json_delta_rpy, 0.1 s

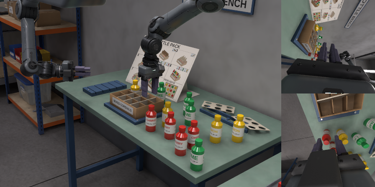R 283 -146 163, 0 0 -100, 100 -1 0, 44. L 200 235 170, 82 -58 0, 0 0 100, 14. Base. Camera -601 -1205 704, 58 73 -37, 79 -61 3

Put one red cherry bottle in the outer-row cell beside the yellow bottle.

{"right": {"position": {"x": -3.4, "y": -7.4, "z": -9.3}}}
